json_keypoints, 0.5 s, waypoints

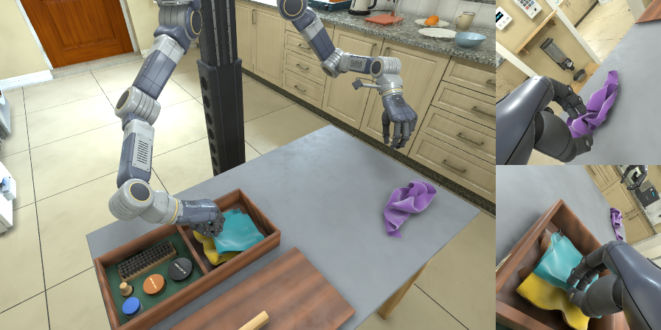R 528 -383 61, 20 14 -97, -3 99 14, 0, tips 17 41 123, 24 55 125, 6 55 125, -10 43 56, -22 42 51. L 595 213 144, 24 -11 -96, -87 41 -26, 29, tips 15 -25 124, 23 -69 125, 6 -69 125, -10 -41 66, -21 -39 59. Base. Camera 954 -519 654, -65 39 -65, 53 85 -3
{"right": {"points": [503.9, -399.6, 177.5, 528.8, -392.5, 59.9, 528.1, -372.7, 62.6], "thumb": [16.8, 40.5, 123.2], "index": [24.2, 55.1, 125.1], "middle": [6.0, 54.7, 124.7], "ring": [-10.2, 42.8, 56.2], "little": [-21.8, 41.6, 51.0]}, "left": {"points": [566.5, 226.7, 259.3, 573.6, 223.4, 137.1, 616.5, 203.3, 150.0], "thumb": [14.7, -24.7, 124.1], "index": [23.4, -68.6, 125.1], "middle": [6.1, -68.9, 125.3], "ring": [-9.9, -40.5, 65.8], "little": [-21.4, -39.4, 59.2]}, "base": [0.0, 0.0, 0.000]}

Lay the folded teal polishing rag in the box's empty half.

{"right": {"points": [502.7, -399.3, 163.2, 527.7, -394.3, 45.5, 527.1, -374.5, 47.9], "thumb": [17.0, 55.5, 117.1], "index": [22.0, 46.2, 121.7], "middle": [5.2, 46.9, 120.9], "ring": [-10.3, 43.0, 56.0], "little": [-21.4, 41.6, 50.9]}, "left": {"points": [566.5, 227.0, 259.3, 573.6, 223.6, 137.0, 616.5, 203.5, 150.0], "thumb": [15.2, -24.4, 124.2], "index": [23.5, -68.9, 125.3], "middle": [5.9, -69.5, 125.0], "little": [-20.9, -39.5, 58.7]}, "base": [0.1, 0.2, 0.000]}
